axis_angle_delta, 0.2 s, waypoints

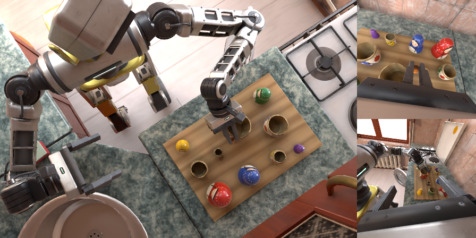R 341 -85 350, -1 93 -37, 93 14 33, 110. L 460 264 142, 74 3 -67, 4 -100 0, 14. Base. Camera 433 79 1065, -12 6 -99, 47 88 0

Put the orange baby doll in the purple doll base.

right position: 0.0 0.0 0.0; rotation: 0.61 0.68 0.40 0.1
left position: 1.6 -3.2 -2.4; rotation: -0.05 0.70 0.71 0.5; gripper: 1.2
